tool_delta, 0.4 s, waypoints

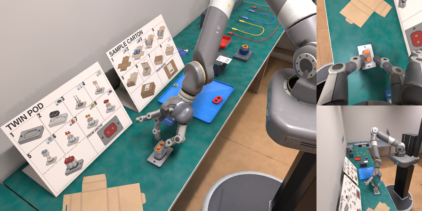R 9 792 665, -43 85 -31, -67 -7 74, 21, tips 0 -23 176, 30 118 163, 0 21 178, -30 120 160. Camera 880, -1 68 73, 100 1 0

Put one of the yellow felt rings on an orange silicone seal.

R502500498500500500501t500500500i500507494m500500500r500504497
